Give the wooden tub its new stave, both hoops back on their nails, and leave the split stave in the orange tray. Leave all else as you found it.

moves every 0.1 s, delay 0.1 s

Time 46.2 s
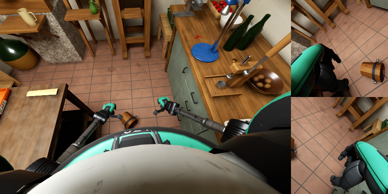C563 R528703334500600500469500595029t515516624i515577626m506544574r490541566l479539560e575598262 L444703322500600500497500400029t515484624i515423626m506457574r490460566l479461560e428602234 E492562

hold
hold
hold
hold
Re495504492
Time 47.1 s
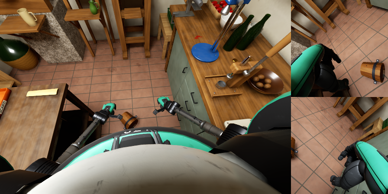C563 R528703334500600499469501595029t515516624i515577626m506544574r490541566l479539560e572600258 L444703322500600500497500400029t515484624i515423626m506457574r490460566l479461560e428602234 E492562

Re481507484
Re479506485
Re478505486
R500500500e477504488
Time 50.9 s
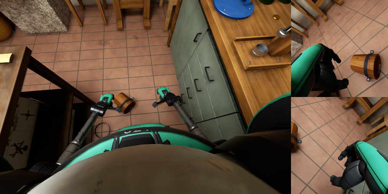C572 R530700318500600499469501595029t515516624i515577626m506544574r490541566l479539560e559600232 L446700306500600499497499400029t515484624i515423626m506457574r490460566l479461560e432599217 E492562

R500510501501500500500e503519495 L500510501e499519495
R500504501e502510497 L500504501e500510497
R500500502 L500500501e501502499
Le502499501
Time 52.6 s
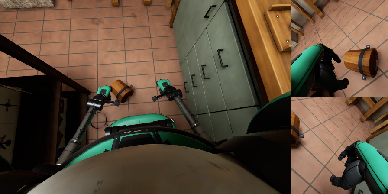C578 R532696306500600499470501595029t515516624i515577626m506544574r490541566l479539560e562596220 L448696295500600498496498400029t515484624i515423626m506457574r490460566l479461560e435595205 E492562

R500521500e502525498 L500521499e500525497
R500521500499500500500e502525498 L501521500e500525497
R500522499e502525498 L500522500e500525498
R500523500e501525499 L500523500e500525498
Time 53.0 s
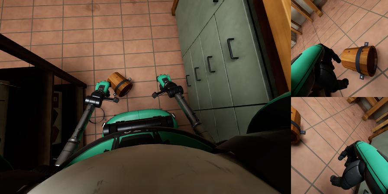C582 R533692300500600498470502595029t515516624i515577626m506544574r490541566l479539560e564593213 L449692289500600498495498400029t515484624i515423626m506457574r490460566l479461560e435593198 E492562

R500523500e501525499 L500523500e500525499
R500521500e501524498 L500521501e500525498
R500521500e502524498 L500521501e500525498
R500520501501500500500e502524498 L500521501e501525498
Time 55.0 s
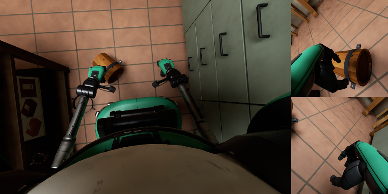C594 R534678287499600500471500596029t515516624i515577626m506544574r490541566l479539560e565585197 L450678277499600500494500400029t515484624i515423626m506457574r490460566l479461560e435585182 E492562

B518498497
B528495496
B532494495
B530494496
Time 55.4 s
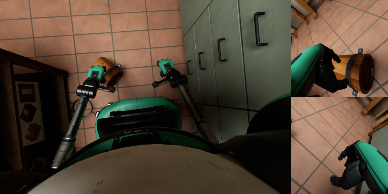C594 R535678287500600500471500596029t515516624i515577626m506544574r490541566l479539560e566585195 L450678277500600500494500400029t515484624i515423626m506457574r490460566l479461560e436585181 E492562

B523496497
B513498498
hold
hold
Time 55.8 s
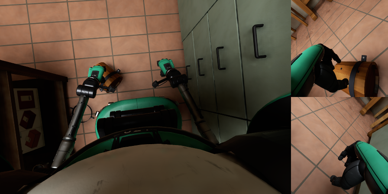C594 R535678287500600499471501596029t515516624i515577626m506544574r490541566l479539560e566585196 L450678277500600500494500400029t515484624i515423626m506457574r490460566l479461560e437585182 E492562

hold
hold
R500500500
hold
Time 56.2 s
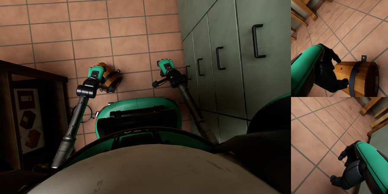C594 R535678287500600500471500596029t515516624i515577626m506544574r490541566l479539560e566585197 L450678277500600500494500400029t515484624i515423626m506457574r490460566l479461560e437585183 E492562

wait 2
Lt502499500i500498500
Lt524487500i500486499m500500511r500501503
Lt547466489i503462492m498479541r499497524l500502509
Lt551445472i506448481m497430549r495463552l494486536
Lt528434457i508452475m498397519r492410538l483446542
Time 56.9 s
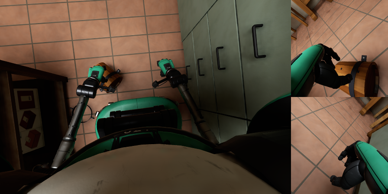C594 R535678287500600500471500596029t515516624i515577626m506544574r490541566l479539560e566585197 L450678277500600500494500400026t538473624i516407625m506456589r491462572l479462561e437585183 E492562

Lt495440457i508475483m500414491r492403510l480419517
Lt484463473i506490492m501457480r497434484l485431492
Lt487485490i504494493m501489491l495468485
Lt494496498m501493493r501490491l501492493
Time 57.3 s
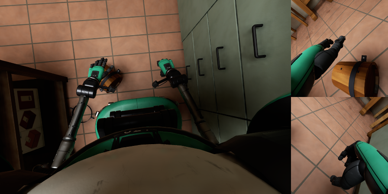C594 R535678287500600500471500596029t515516624i515577626m506544574r490541566l479539560e566585197 L450678277500600500494500400027t562400576i525362602m504354609r482365607l460388595e437585183 E492562

Lt498499500r500494494l500496495e495500501
Lm500496496e484499503
Lt499500501i500499500r500499498l500497497e474498506
Lt499500500r500499499e469497509
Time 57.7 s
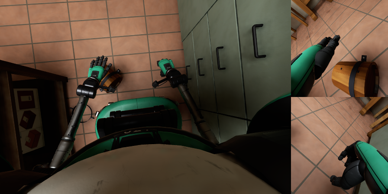C594 R535678287500600500471500596029t515516624i515577626m506544574r490541566l479539560e566585197 L450678277500600500494500400029t556396574i527357597m505347602r482356598l460378586e434585183 E492562

L499500500e468496511
Le468495513
Le469494516
Le470494518
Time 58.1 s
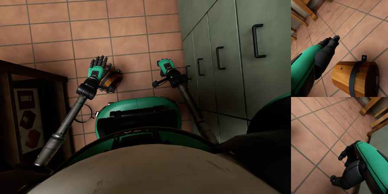C594 R535678287500600500471500596029t515516624i515577626m506544574r490541566l479539560e566585197 L450678277500600500495500400030t555396574i527356597m504347602r482355597l460377585e422583187 E492562

L499499500e471493520
Le472493521
L499499500e473492524
L499500500e475492525
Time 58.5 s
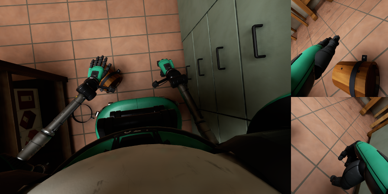C594 R535678288500600500471500596029t515516624i515577626m506544574r490541566l479539560e566585197 L451678277500600500494500400030t555396574i527356597m504347602r482355597l460377585e411581195 E492562

Le478491527
Le480491528
L500500499499499500500e484491525
L503500497498498499500e492496515
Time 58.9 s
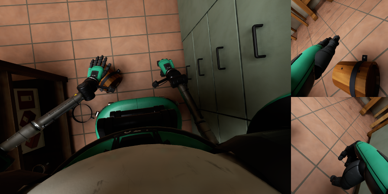C594 R535678288500600500471500596029t515516624i515577626m506544574r490541566l479539560e566585197 L451678277500600500494500400030t555396574i527356597m504347602r482355597l460377585e401577205 E492562

L509498496496496497500
L516498493494492495500
L522498490491489493500
L526498488490487491500
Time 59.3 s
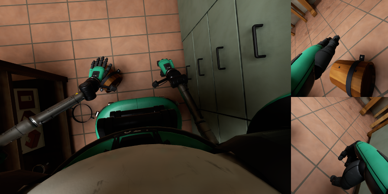C594 R535678287500600500471500596029t515516624i515577626m506544574r490541566l479539560e566585197 L454678276504600496501495400030t555396574i527356597m504347602r482355597l460377585e400577209 E492562

L527497488489487491500
L526497487489487491500
L527497487489486491500
L527498487490486491500e511507500
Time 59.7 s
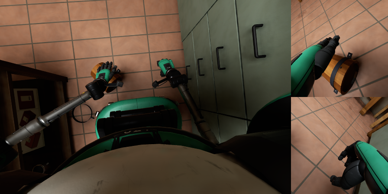C594 R535678287500600500471500596029t515516624i515577626m506544574r490541566l479539560e566585197 L465677270518597483517480404030t555396574i527356597m504347602r482355597l460377585e404579208 E492562

L527498486490487491500
L526498487489487491500
L526498486489486491500
L527498487489486491500
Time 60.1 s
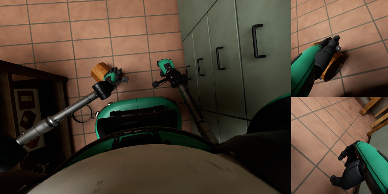C594 R535678287500600500471500596029t515516624i515577626m506544574r490541566l479539560e566585197 L476676264534590474531463413030t555396574i527356597m504347602r482355597l460377585e409582207 E492562

L526499487490487492500
L523503488490488492500
L519508490492490493500
L512516495495493495500
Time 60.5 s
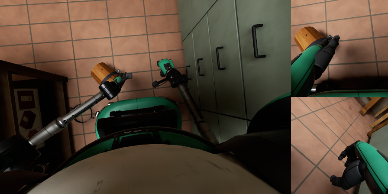C594 R535678287500600500471500596029t515516624i515577626m506544574r490541566l479539560e566585197 L487675259550581469541446426030t555396574i527356597m504347602r482355597l460377585e415585205 E492562

L505524498497496497500
L500531501e513506510
L496535503e514507513
L495537504e516507514
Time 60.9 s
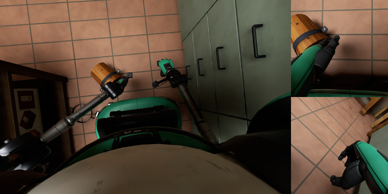C594 R535678287500600500471500596029t515516624i515577626m506544574r490541566l479539560e566585197 L491684257556576468543440432030t555396574i527356597m504347602r482355597l460377585e420588207 E492562

L495536504e518507514
L495534504e520506515
L494529505e518505515
L493520506e512503513
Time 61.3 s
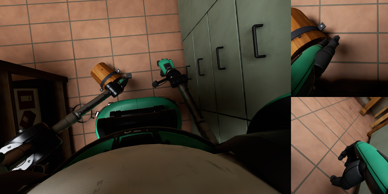C594 R535678287500600500471500596029t515516624i515577626m506544574r490541566l479539560e566585197 L489699259556576468542440432030t555396574i527356597m504347602r482355597l460377585e427590213 E492562

L492512508500499501500
L492507509500498501500
L494504509500497500500
L496502510501495500500
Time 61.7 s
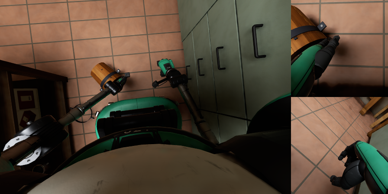C594 R535678287500600500471500596029t515516624i515577626m506544574r490541566l479539560e566585197 L486706262556576468543440433029t555396574i527356597m504348604r482355597l460377585e431591218 E492562

L498500511501493499500m499498497
L500499511501492499500
L500499512501492499500m499496496
L500499512501492499500m499494493
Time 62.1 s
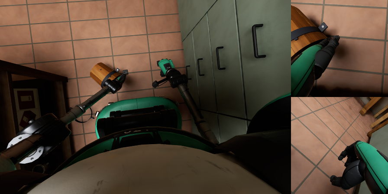C594 R535678287500600500471500596029t515516624i515577626m506544574r490541566l479539560e566585197 L486706266560576474548440436027t555396574i527356597m505351607r482355597l460377585e432591219 E492562

L500499511501492499500
L499499511501492499500m499494493e503500503
L499499511501491499500e502500504
L498498512501491499500m499495493
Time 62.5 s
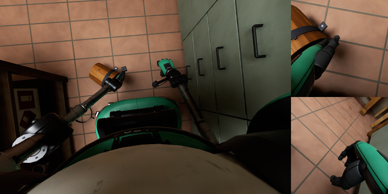C594 R535678287500600500471500596029t515516624i515577626m506544574r490541566l479539560e566585197 L486706270564575481553439441029t555396574i527356597m505349604r482355597l460377585e434592219 E492562

L499498510500492500500m499497496
L498499511501492500500m499499498
L498499511501492499500m499495493
L497499510501492499500m500494491
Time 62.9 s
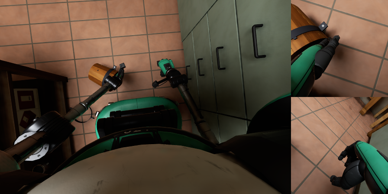C594 R535678287500600500471500596029t515516624i515577626m506544574r490541566l479539560e566585197 L486705275567574489559439447028t555396574i527356597m504349605r482355597l460377585e436592221 E492562

L498499509501493500500m500492489
L498499507501494500500m500492489
L499499504m499493489
Lm499494489
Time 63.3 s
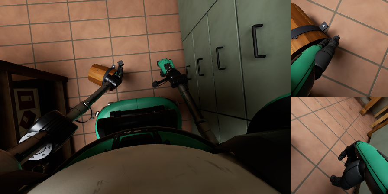C594 R535678287500600500471500596029t515516624i515577626m506544574r490541566l479539560e566585197 L485705279568573496563438453029t555396574i527356597m504348605r482355597l460377585e438592221 E492562

L499500501m499494489
Lm499497493
Lm500493489
Lm500498496
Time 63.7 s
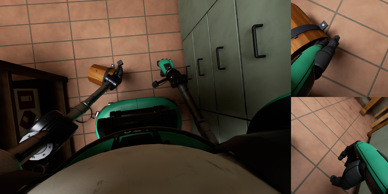C594 R535678287500600500471500596029t515516624i515577626m506544574r490541566l479539560e566585197 L485705280569573497563438453031t555396574i527356597m504344597r482355597l460377585e438592221 E492562

Lm500498498
Lm500500501
Lm500500502
L500499501500499500500m500501502
